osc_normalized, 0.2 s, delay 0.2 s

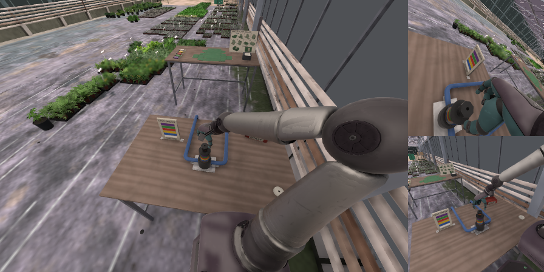R 467 194 229, 0 0 -100, 72 69 0, 45, tips 15 6 124, 15 88 125, 6 43 74, -10 40 66, -22 40 59. Base. Camera 20 160 778, 66 5 -75, 8 -100 0

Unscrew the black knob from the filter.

[-0.005, 0.001, 0.003, 0.002, 0.003, 0.006, 0.06, 0.000, 0.000, 0.000, 0.000, 0.000, 0.000, 0.000, 0.000, 0.000, 0.000, 0.000, 0.000, 0.000, 0.000, 0.000, 0.000, 0.000, 0.000]
